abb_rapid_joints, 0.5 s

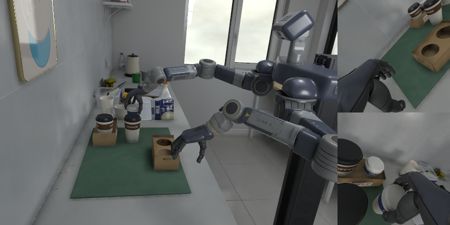R joints 19 97 -99 53 63 -66 66, 724 -177 139, 9 -3 -100, 92 -39 9, 65, tips 15 9 125, 21 89 126, 4 89 125, -13 86 121, -27 83 111. L joints 87 89 -85 129 61 -60 45, 426 269 138, 14 -1 -99, -99 7 -14, 68, tips 15 -6 124, 21 -89 126, 4 -88 125, -12 -89 122, -27 -90 109. Torso joints 545. Base. Camera 437 1084 584, 8 -94 -33, -99 -10 6
T_ROB_R: MoveAbsJ [18.5,97.1,-99.0,53.3,62.9,-66.1,66.5], vmax, fine, tool0;
T_ROB_R: g_MoveTo 65.2;
T_ROB_R: Set_thumb [15.3,8.9,124.8];
T_ROB_R: Set_index [20.5,88.9,125.9];
T_ROB_R: Set_middle [3.8,89.3,125.4];
T_ROB_R: Set_ring [-12.7,85.6,121.4];
T_ROB_R: Set_little [-27.0,83.0,110.9];
T_ROB_L: MoveAbsJ [86.8,88.5,-85.3,129.4,61.4,-60.3,45.4], vmax, fine, tool0;
T_ROB_L: g_MoveTo 67.9;
T_ROB_L: Set_thumb [14.9,-5.5,124.2];
T_ROB_L: Set_index [21.0,-88.5,125.5];
T_ROB_L: Set_middle [4.0,-88.3,125.3];
T_ROB_L: Set_ring [-12.2,-89.2,121.6];
T_ROB_L: Set_little [-27.2,-90.5,108.8];
Set_torso [544.6];
Set_base [0.0,0.0,0.0];

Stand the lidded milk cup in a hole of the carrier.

T_ROB_R: MoveAbsJ [28.4,105.4,-96.2,83.9,64.8,-73.0,77.2], vmax, fine, tool0;
T_ROB_R: g_MoveTo 50.5;
T_ROB_R: Set_thumb [15.0,23.7,123.9];
T_ROB_R: Set_index [20.5,78.9,126.1];
T_ROB_R: Set_middle [4.1,85.1,124.7];
T_ROB_R: Set_ring [-12.4,83.9,121.4];
T_ROB_R: Set_little [-27.9,86.1,109.1];
T_ROB_L: MoveAbsJ [86.9,88.3,-85.6,129.3,61.0,-60.1,45.4], vmax, fine, tool0;
T_ROB_L: g_MoveTo 68.2;
T_ROB_L: Set_thumb [15.2,-5.2,124.2];
T_ROB_L: Set_index [20.9,-87.9,125.1];
T_ROB_L: Set_middle [4.0,-87.8,125.3];
T_ROB_L: Set_ring [-12.2,-89.0,121.6];
T_ROB_L: Set_little [-27.9,-91.1,108.6];
Set_torso [545.9];
Set_base [0.0,0.1,0.0];
